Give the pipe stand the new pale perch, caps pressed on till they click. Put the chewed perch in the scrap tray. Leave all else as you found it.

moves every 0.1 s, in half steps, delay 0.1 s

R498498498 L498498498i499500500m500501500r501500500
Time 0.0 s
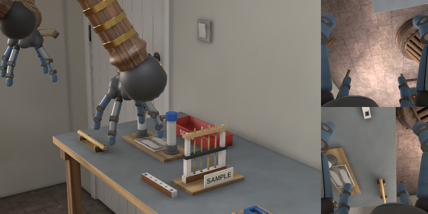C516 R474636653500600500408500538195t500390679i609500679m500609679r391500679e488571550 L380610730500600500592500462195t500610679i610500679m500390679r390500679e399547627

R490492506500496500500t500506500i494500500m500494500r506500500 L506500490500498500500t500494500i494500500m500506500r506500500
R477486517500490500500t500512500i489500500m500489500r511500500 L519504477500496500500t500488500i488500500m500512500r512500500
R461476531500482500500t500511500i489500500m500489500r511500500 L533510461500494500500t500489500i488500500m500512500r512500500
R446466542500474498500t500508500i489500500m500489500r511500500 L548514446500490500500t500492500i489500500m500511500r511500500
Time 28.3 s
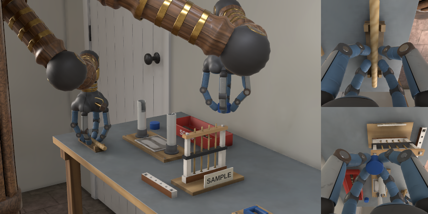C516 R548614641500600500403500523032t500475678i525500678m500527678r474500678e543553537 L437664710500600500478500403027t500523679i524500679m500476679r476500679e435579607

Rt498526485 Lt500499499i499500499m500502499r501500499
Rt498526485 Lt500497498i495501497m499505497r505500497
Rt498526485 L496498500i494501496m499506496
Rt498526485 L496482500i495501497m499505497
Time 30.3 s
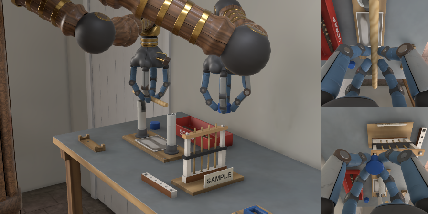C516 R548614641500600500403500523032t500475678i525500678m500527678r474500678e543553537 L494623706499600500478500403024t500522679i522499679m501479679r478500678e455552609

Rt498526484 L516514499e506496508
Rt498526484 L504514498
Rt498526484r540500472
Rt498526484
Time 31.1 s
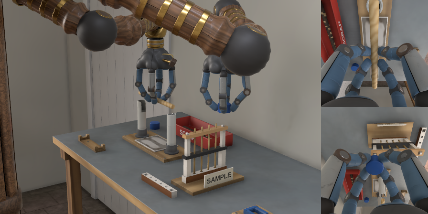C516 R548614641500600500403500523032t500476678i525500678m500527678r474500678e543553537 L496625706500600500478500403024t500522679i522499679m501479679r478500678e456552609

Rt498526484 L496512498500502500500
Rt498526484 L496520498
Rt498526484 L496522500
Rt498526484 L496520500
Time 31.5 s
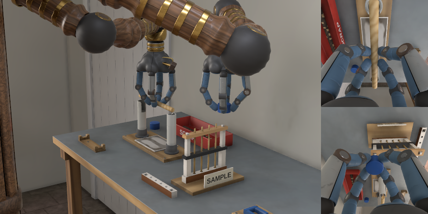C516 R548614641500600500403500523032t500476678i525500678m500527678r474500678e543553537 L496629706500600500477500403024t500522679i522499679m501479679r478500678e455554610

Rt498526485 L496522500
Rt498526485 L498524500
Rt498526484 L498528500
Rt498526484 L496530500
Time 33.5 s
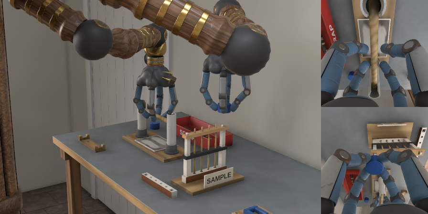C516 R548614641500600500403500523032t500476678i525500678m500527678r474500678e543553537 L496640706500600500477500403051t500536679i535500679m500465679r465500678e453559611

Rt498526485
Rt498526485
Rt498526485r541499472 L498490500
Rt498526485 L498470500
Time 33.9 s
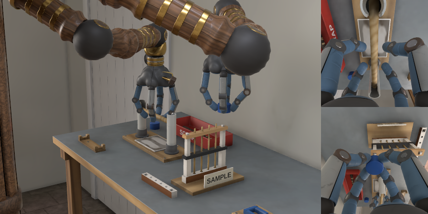C516 R548614641500600500403500523032t500475678i525500678m500527678r474500678e543553537 L496640706500600500477500403055t500537679i538500679m500463679r462500678e453558611

Rt498526485 L498448504500498500500
Rt498526485 L496434514500492500500
Rt498526485 L497438536500486500500
Rt498526485 L496462564498482500500e536470557
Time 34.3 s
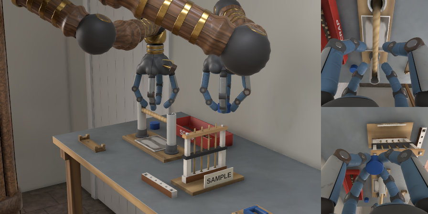C516 R548614640500600500403500523032t500475678i525500678m500527678r474500678e543553537 L496627709500600500482501402055t500537679i538500679m500463679r462500678e456553612

Rt498526485 L495484590498482500500e537478581
Rt498526485 L496496602500482500500e531486593
Rt498526485 L494502604500482500500e523490595
Rt498526485 L494502602502480498500e518490599
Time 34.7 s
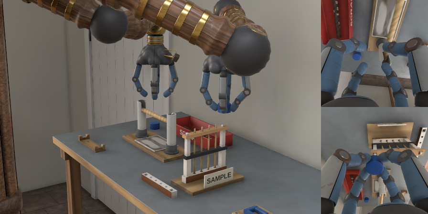C516 R548614641500600500403500523032t500475678i525500678m500527678r474500678e543553537 L496626731499600499497499400055t500537679i538500679m500463679r462500678e463549632

Rt498526485i463499473 L494508600502480498500e513492599
Rt498526485 L495522596502478498500e505498598
Rt498526485 L495544586502476498500e497506594
Rt498526485 L496568568500476498500e487516584
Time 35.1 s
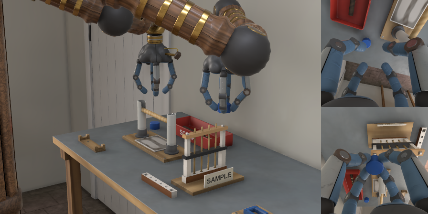C516 R548614641500600500403500523032t500475678i525500678m500527678r474500678e543553537 L495631752499600499514499401055t500537679i538500679m500463679r462500678e465548653

Rt498526485 L496584546502478498500e482526565
Rt498526485 L497590524502480498500
Rt498526485 L498582506502484498500
Rt498526485 L498560498502488498500
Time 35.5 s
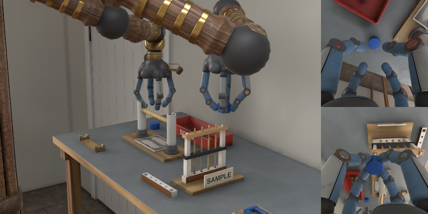C516 R548614641500600500403500523032t500475678i525500678m500527678r474500678e543553537 L495650759499600499529499404055t500537679i538500679m500463679r462500678e460554664

Rt498526485 L498536498
Rt498526485 L498516498502498498500
Rt498526485m499464478
Rt498526485
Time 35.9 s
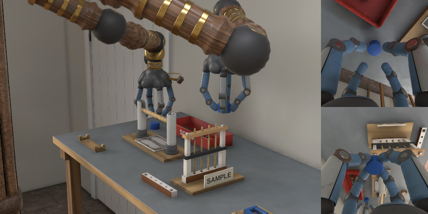C516 R548614641500600500403500523032t500475678i525500678m500527678r474500678e543553537 L495655759500600500532500405055t500537679i538500679m500463679r462500678e459557665

Rt498526485
Rt498526485 L496506500
Rt498526485 L496520500
Rt498526485r541499471 L496532500
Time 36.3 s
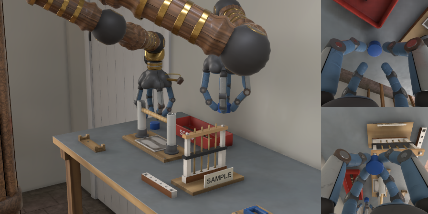C516 R548614641500600500403500523032t500475678i525500678m500527678r474500678e543553537 L495657759500600500532500405055t500537679i538500679m500463679r462500678e458558665

Rt498526485 L496536498
Rt498526485 L498534498e493508522
Rt498526485 L498530500500500498500
Rt498526485 L496520500
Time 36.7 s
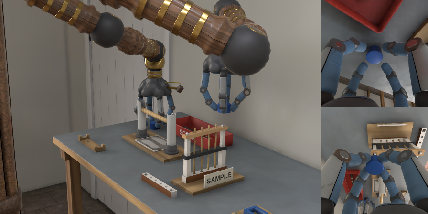C516 R548614641500600500403500523032t500475678i525500678m500527678r474500678e543553537 L495665759500600500532500405055t500537679i538500679m500463679r462500678e457560668

Rt498526485 L496508498
Rt498526485
Rt498526485 L498498500
Rt498526485
Rt498526485
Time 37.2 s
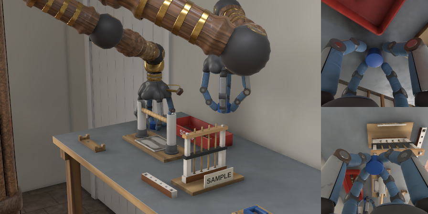C516 R548614641500600500403500523032t500475678i525500678m500527678r474500678e543553537 L495666759500600500532500405055t500537679i538500679m500463679r462500678e456561668

Rt498526485 Lt500495500i495500500m500505500r504500500
Rt498526485
Rt498526485 Lt500495500i495500500m500505500r504500500
Rt498526485 Lt500495500i494500500m500505500r504500500
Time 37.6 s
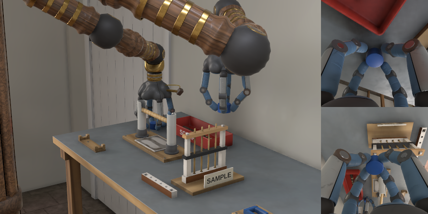C516 R548614641500600500403500523032t500475678i525500678m500527678r474500678e543553537 L495666759500600500532500405046t500532679i533500679m500467679r466500678e456561668

Rt498526485 Lt500495500i494500500m500505500r504500500
Rt498526485 Lt500495500i494500500m500505500r504500500
Rt498526485 Lt500495500i494500500m500506500r504500500
Rt498526485 Lt500499500i494500500m500501500r504500501
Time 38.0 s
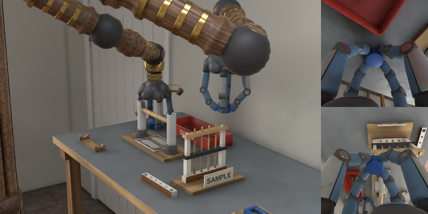C516 R548614641500600500403500523032t500475678i525500678m500527678r474500678e543553537 L495666759500600500532500405036t500527679i527500680m500472680r470500679e456561668

Rt498526485r541500471 Lt500501499i499500499r504500500
Rt498526485 Lt500493497i490500495m500511495r508500496
Rt497526485 Lt500477488i469500481m500532482r528500483
Rt497526485 Lt500466479i453500465m500547466r544500468
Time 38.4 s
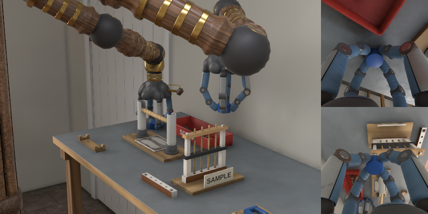C516 R548614641500600500403500523032t500476678i525500678m500527678r474500678e543553537 L495666759500600500532500405033t500525678i525500679m500473679r472500678e456561668

R496490500t497526485 L496488500500498500500t500471482i458500471m500542471r539500474
R496472502t497526485 L496466500500496500500t500473483i461501473m501540473r537500475
R490464508t497526485 L498440498500492500500
R479474519t497526485 L498414498500484500500
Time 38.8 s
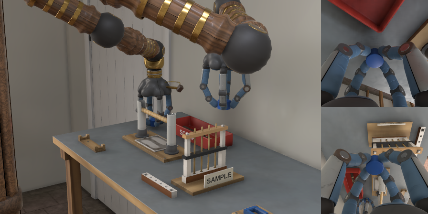C516 R548610641500600500403500523032t500476678i525500678m500527678r474500678e544551538 L495659759500600500535500406031t500525678i524499679m499473679r473500678e458558665

R467492535t497526485e509496540 L494400494498476500500t500471482i459501470m501543470r539500473e529452479
R452512550t497526485e506506556 L489396482498472500500t500468479i455501465m501547465r543500468e531448469
R442524562t497526485e502518568 L483402463498472502500t500465476i451501460m501551460r547500463e526456451
R436526568t497526485e497522574 L476414443500472502500t500463474i449501457m501552457r549500461e520464433
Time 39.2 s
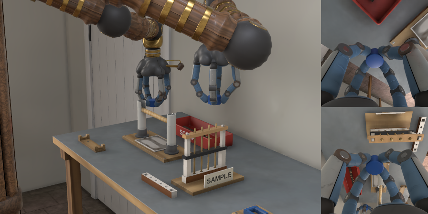C516 R538612652500600499403500523032t500476678i525500678m500527678r474500678e546553549 L493637754501600500553499415031t500524678i524500679m499474679r473500678e464548655

R435526570t497526485e495520576 L471430425500472502500e515470418
R436526568t497528483i461499470m499461475r544499468 L465444411498472502500
R436528568t497531480i457499465m499457470r547499463 L463456411498474502500
R435526570t497535476i453499460m499453465r551499457 L467466421498478502500
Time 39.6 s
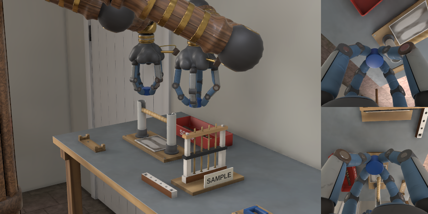C516 R525618667500600499403500523031t500476678i525500677m500527678r474500678e544557566 L486624737501600501569499428031t500524678i524500678m499474679r473500678e466543634

R438526568t497536475i452499458m499451463r553499455 L474486439498482502500
R442526564t497536475 L483510463498486502500
R450522554t497536475 L491520484498490502500t500465476i451501460m502550460r547500463
R463514541t497536475r552499456 L496512494t500470481i457501468m502545468r541500471
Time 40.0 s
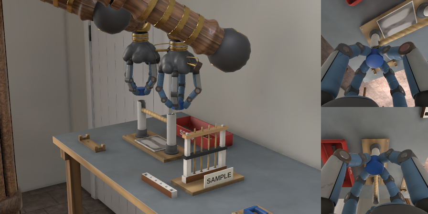C516 R512624681500600499403500523031t500476678i525500677m500527678r474500678e539561582 L483624727501600500577499436031t500524678i524500678m500474679r473500678e464543625

R475508523t497534477i453499461m499453465r550499458e493500524 Lt500473484i461501473m502540473r536500476e504494508
Rt497531480i457499466m499457470r547499463
Rt497526484i463499473m499463477r542499470
Rt497526485i463499474m499464478r541499471
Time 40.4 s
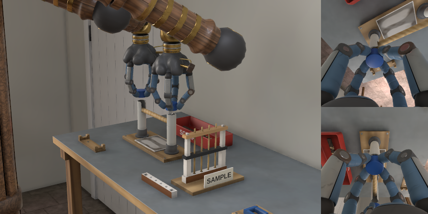C516 R510625684500600500403500523031t500476678i525500677m500527678r474500678e539561585 L483625727500600500577499437031t500525678i524500679m500474679r473500678e465542625

Rt497526485
Rt497526485
Rt497526485
Rt497526485 L496500502
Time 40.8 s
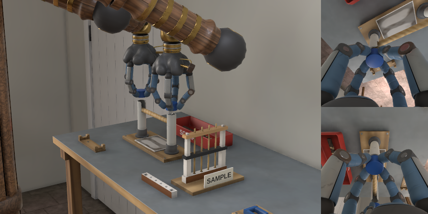C516 R510625684500600500403500523032t500476678i525500677m500527678r474500678e539561585 L483625727500600500577499437031t500525678i524500679m500474679r473500678e465542625

Rt497526485
Rt497526485
Rt497526485
Rt497526485
Rt497526485
R496506502t497526485 L498506500
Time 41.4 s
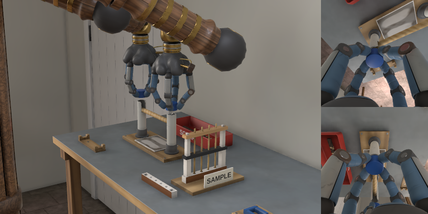C516 R510625684500600500403500523032t500476678i525500677m500527678r474500678e539561585 L483625727500600500577499437031t500525678i524500679m500474679r473500678e465543625

R496514502t497526485 L498514500500498500500
R498518500t497526485 L498518500
R498518500t497526485 L498518500500500500500
R498518500t497526485 L498518500
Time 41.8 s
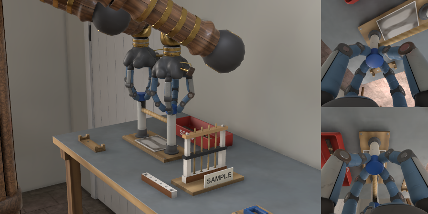C516 R509629684500600500403500523032t500476678i525500677m500527678r474500678e538562584 L483629727500600500578500437031t500525678i524500679m500474679r473500678e464545626

R498516500t497526484r542500470 L496518500
R496510500t497526484 L496510500
Rt497526485i463499474
Rt497526485
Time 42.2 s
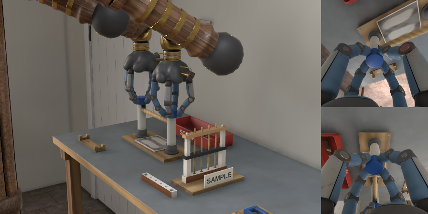C516 R509632685500600500403500523032t500476678i525500677m500527678r474500678e537564584 L483631727500600500578500437031t500525678i524500679m500474679r473500678e464546626

Rt497526485
Rt497526485
Rt497526485
Rt497526485
Rt497526485 L498498498
Rt497526485
Rt497526485
Rt497526485
Rt497526485
R498502500t497526485 L496504500
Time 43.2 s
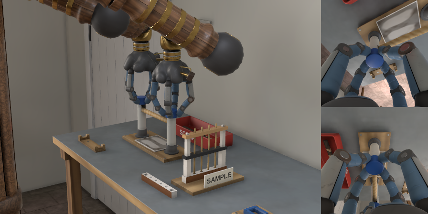C516 R509632684500600500403500523032t500476678i525500677m500527678r474500678e537564584 L483631727500600500578500437031t500525678i524500679m500474679r473500678e464546626

R498510498t497526485 L496512500
R498516498t497526484i464499474 L496516500
R498518500t497526484 L498518500
R496518500t497526485 L498518500t500471482i459501470m502542470r539499473
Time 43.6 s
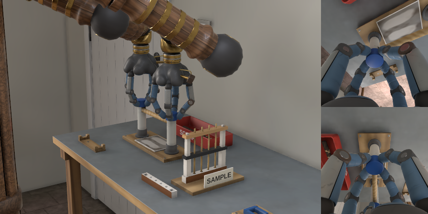C516 R510634684500600500403500523032t500476678i525500677m500527678r474500678e536565584 L483634727500600500578500437031t500525678i524500679m500474679r473500678e463547626

R496524500t497530482i459499470m499459473r546499465 L498524500t500468479i455501465m502547465r543499468
R498526500t500534477i455500466m500452464r546500465 L498528500t500464475i451500459m500550460r547500463
Rt500537474i452500461m500449459r550500460 L496526500t500463473i449500457m500552457r549500461
R498522500t500537473 L496522500m500552458
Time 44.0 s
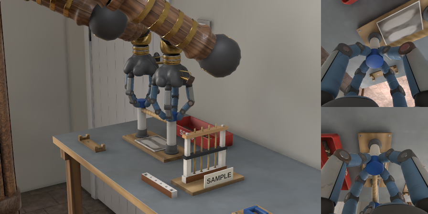C516 R510635684500600501403500523031t500476678i525500677m500527678r474500677e536565584 L483635727501600500578500437031t500524678i524500678m500474678r473499677e463548627

R496512500t500537474 L496514500t500464474
R496504500 L496506500
R496498500 L496498500
R496494500 L496494500e504490502
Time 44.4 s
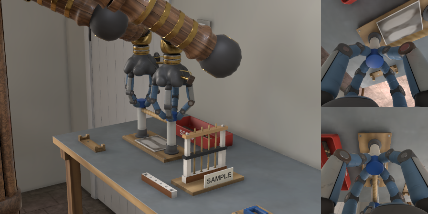C516 R510634684500600500403500523031t500476678i525500677m500527678r474501677e536565584 L483634727500600500578500437031t500524678i524500678m499474678r473500677e463548626

R496494500
hold
hold
Rt500522488i470500482m500468481r531500482 Lt500478487i468500480m500533480r530500482
R496496500t500502499i497500499m500496499r504500499 L496496500t500498499i496500499m500504499r503500499
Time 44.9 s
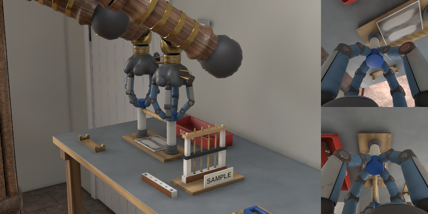C516 R510634684500600500403500523031t500476678i525500677m500527678r474500678e536565584 L483634727500600500578500437031t500525678i524500678m499474678r473500678e463547626

Rt500499500i501500500m500501500r499500500 L496498500t500501500i501500500m500499500r499500500
Rt500499499i501500499 L496496500t500501500
R498484500t500499499i501500499m500501499r499500499 L496484500t500501499i501500499m500499499r499500499
R498464500t500499499i501500499m500502499r499500499 L496466500t500501499i501500499m500498499r499500499
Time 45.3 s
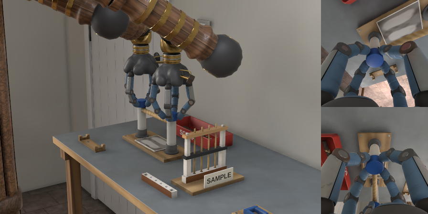C516 R510633684500600500403500523037t500473678i528500678m500529679r471500678e536564584 L483633727500600500578500437037t500528679i527500679m500471679r470500678e463546626

R496444496t500492500i508500500m500508500r492500500e516476505 L494444500t500507499i510500499m500492499r492500500
R492432490t500485501i515500501m500514500r486500501e518472503 L486432500t500514500i516500500m500486500r485500501
R485436469t500482501i518500501m500517500r482500501e514482487 L466436501t500518501i519500501m500483501r482500501
R478448451t500486501i515500501m500513501r486500501e515486471 L446448504t500514501i515500501m500486501r486500501
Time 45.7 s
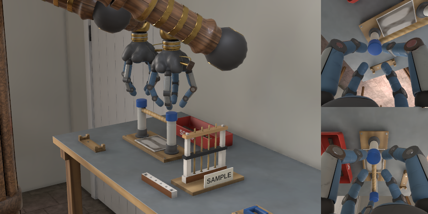C516 R508619681500600500403500523064t500458679i541500678m500542678r459500679e540560582 L480620727500600500578500437063t500542678i541500679m500459679r457500679e465541624

R472462441t500492500m500508500e525470463 L434464506r493500500
R472474439e525466463 L434474508t500503500
R478484451e513484468 L446482506
R485490467e505498480 L462490505
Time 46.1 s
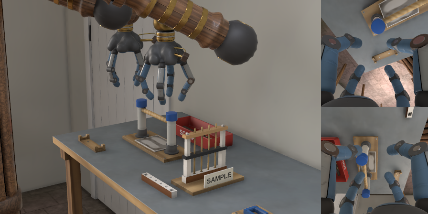C516 R503613669501600501403500523080t500450679i550500679m500550679r451500679e544555574 L467613728501600500578499437079t500549679i550500679m500451679r450500679e466540624

R491496484e502500492 L480496501
hold
L498498500
hold
